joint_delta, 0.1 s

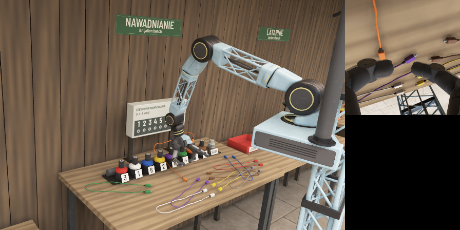R joints 1 69 -10 90 1 40 112, 651 -127 83, -33 -11 -94, -44 -86 26, 26, tips 0 -26 158, 30 122 159, 0 24 160, -30 124 157. Torso joints 776. Camera -219 1374 868, 53 -80 -28, -82 -57 8

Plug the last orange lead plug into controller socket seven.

R564546569433532596438500t500499500i500503497m500500500r500500500
